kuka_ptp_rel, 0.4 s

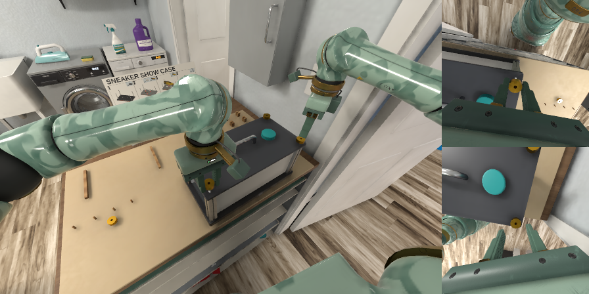R joints 83 74 -66 107 136 -128 42, 417 -408 1098, 0 0 -100, 60 -80 0, 44. L joints 90 -1 -81 98 130 -124 -29, 349 -79 1075, -1 0 -100, -16 99 0, 26. Torso joints 377. Base. Head -20 45. Camera 129 -28 1417, 67 -24 -70, -34 -94 0

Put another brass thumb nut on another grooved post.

R: PTP_REL {A1 -0.09, A2 0.01, A3 0.01, A4 0.00, A5 -0.10, A6 0.10, A7 -0.08}
L: PTP_REL {A1 -2.36, A2 -0.11, A3 0.36, A4 0.15, A5 -1.57, A6 -1.16, A7 0.52}
L: GRIP(0.0)
